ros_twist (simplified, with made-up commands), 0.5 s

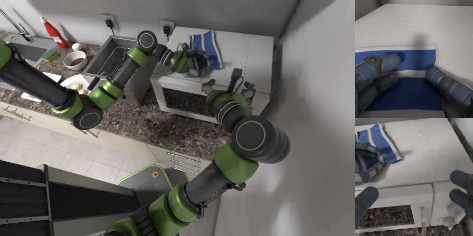R 568 6 1287, 64 61 -47, 69 -72 0, 79, tips 0 -49 145, 12 48 146, -12 47 146. L 617 197 1196, 91 -24 -34, -33 -92 -22, 29, tips 0 22 145, 12 -23 146, -12 -25 146. Camera 320 -214 1669, 15 46 -87, 88 -46 -9

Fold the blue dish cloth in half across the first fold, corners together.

right_twist: {linear: {x: 0.001, y: 0.000, z: -0.001}, angular: {x: 0.00, y: 0.00, z: 0.00}}
right_gripper: {position: 0.080}
right_thumb: {thumb_x: 0.000, thumb_y: 0.000, thumb_z: 0.000}
right_index: {index_x: 0.000, index_y: 0.000, index_z: 0.000}
right_middle: {middle_x: 0.000, middle_y: 0.000, middle_z: 0.000}
left_twist: {linear: {x: 0.003, y: 0.006, z: -0.003}, angular: {x: 0.06, y: -0.02, z: 0.00}}
left_gripper: {position: 0.015}
left_thumb: {thumb_x: 0.000, thumb_y: -0.026, thumb_z: -0.006}
left_index: {index_x: 0.000, index_y: 0.016, index_z: -0.003}
left_middle: {middle_x: 0.000, middle_y: 0.016, middle_z: -0.004}
